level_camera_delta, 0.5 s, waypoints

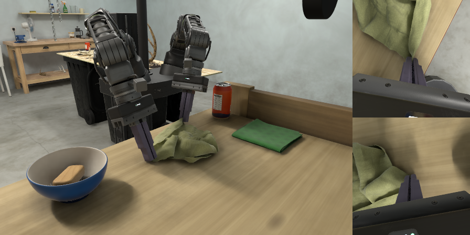R -67 322 582, 32 92 -20, -62 4 -79, 2. L 26 314 820, -17 94 -30, -87 0 49, 2. Camera 339, 0 36 93, 100 0 0

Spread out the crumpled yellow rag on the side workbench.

R500491503500500500502 L500489499500500500498
